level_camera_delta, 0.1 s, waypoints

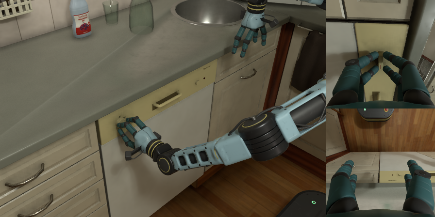R 318 563 1133, 0 100 0, -73 0 -69, 112, tips 19 -66 131, 19 66 131, -19 66 131, -19 -66 131. L -120 727 869, -69 0 73, -2 -100 -1, 8, tips 19 12 131, 19 -12 131, -19 -12 131, -19 13 131. Camera 1524, 0 60 80, 100 -1 0

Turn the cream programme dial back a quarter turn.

R500500500500500500500 L499500501500500500504t500503500i500497500m500497500r500503500
